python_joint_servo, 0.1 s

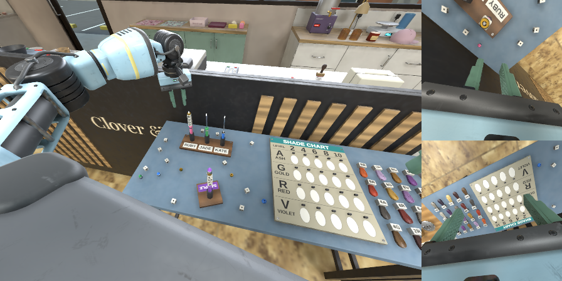R joints 130 57 -83 114 -69 107 -120, 399 -280 1180, 0 0 -100, 0 100 0, 110. L joints 112 43 -91 68 -88 92 -114, 596 355 1027, 0 0 -100, -65 76 0, 31. Torso joints 469. Base. Head 22 47. Camera 146 30 1387, 63 26 -73, 38 -92 0
right.servo_j([2.262, 1.003, -1.455, 1.983, -1.208, 1.875, -2.093])
right.gripper.move(0.110)
left.servo_j([1.949, 0.750, -1.587, 1.183, -1.538, 1.604, -1.995])
left.gripper.move(0.031)
torso.move(0.469)
base.move(0.000, 0.000, 0.000)
head.move(0.392, 0.825)

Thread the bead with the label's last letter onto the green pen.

right.servo_j([2.262, 1.003, -1.456, 1.983, -1.208, 1.876, -2.094])
left.servo_j([1.893, 0.861, -1.596, 1.300, -1.561, 1.545, -2.085])
